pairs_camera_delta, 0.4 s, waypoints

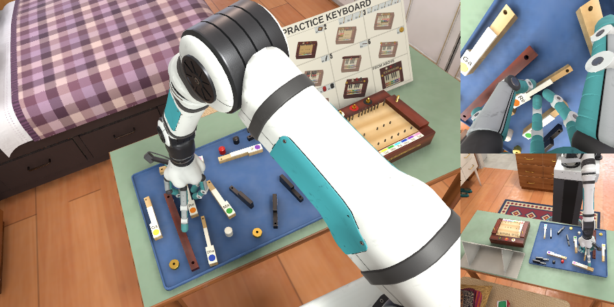R -114 110 967, 2 66 75, 95 -24 18, 19, tips 0 -17 146, 113 -37 129, 11 14 146, -10 14 146, -109 -35 133. Base. Camera 826, -13 -63 -77

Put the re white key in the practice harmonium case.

position x=+0 y=+4 z=+5 rotation rx=+0.1 ry=-0.1 rz=+0.0 grip=-1 thumb thumb_x=+0 thumb_y=+0 thumb_z=+0 index index_x=+0 index_y=+0 index_z=+0 middle middle_x=+0 middle_y=+0 middle_z=+0 ring ring_x=+0 ring_y=+0 ring_z=+0 little little_x=-4 little_y=-2 little_z=-4 | base forward=+0 left=+0 turn_left=+0.0
